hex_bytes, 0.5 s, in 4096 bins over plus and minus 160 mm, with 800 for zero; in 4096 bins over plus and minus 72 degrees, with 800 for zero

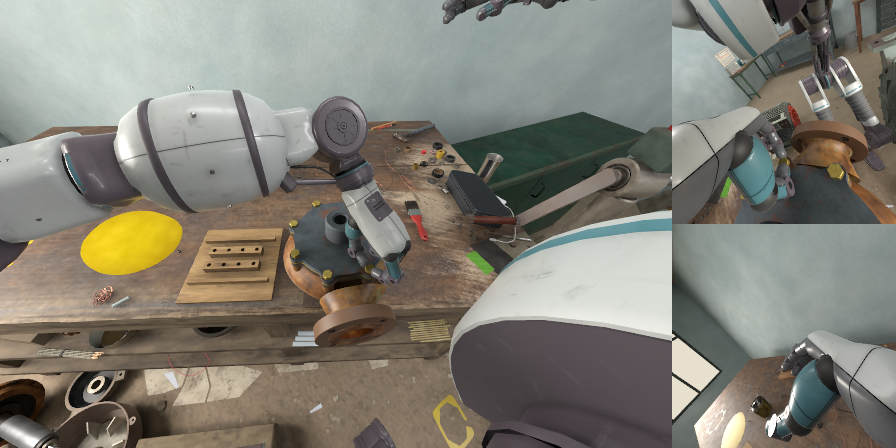R 280 49 661, -88 38 -30, -32 2 95, 84, tips 21 6 153, 30 110 155, 6 110 155. L 68 377 225, 2 100 -3, -71 4 70, 1, tips 25 -42 133, 28 -73 136, 9 -54 80. Base. Head -38 48. Camera 556, 0 74 67, 100 0 0

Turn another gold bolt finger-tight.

8008008008008008004C48008008008008008008008008007FF7F880080180B94CFFF8008008008008008008007E57EF800800800800800
